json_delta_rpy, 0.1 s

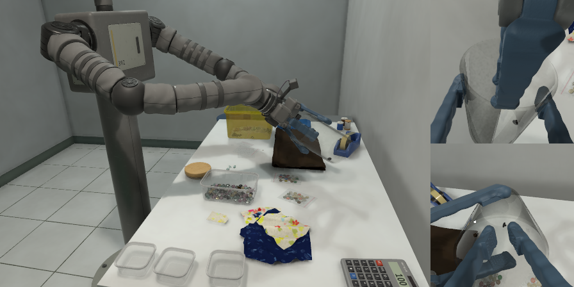R 787 -11 189, 67 42 -62, 53 -85 0, 18. L 798 -3 182, 76 -57 -30, -51 -24 -82, 101. Camera 941 -994 558, -41 83 -37, 90 43 -5

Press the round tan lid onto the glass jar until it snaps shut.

{"right": {"position": {"x": -14.7, "y": -8.1, "z": 11.2}, "rotation": {"roll": 0.0, "pitch": -0.1, "yaw": 0.5}, "grip": 0.47}, "left": {"grip": 0.74}}
